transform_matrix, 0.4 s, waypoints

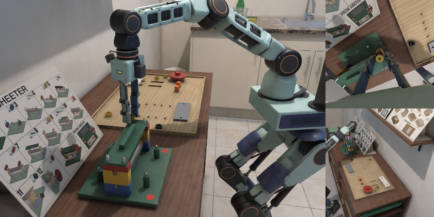R 631 226 147, 1 0 -100, -52 -85 -1, 37. Base. Camera 607 1027 548, -9 -90 -44, -99 10 -1
matrix: 0.852 -0.523 0.006 0.631 -0.523 -0.852 0.005 0.226 0.003 -0.007 -1.000 0.147; gripper: 0.037
base: 0.000 0.000 0.000

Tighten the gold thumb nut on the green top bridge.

matrix: 1.000 -0.030 0.004 0.631 -0.030 -1.000 0.000 0.226 0.004 0.000 -1.000 0.148; gripper: 0.012
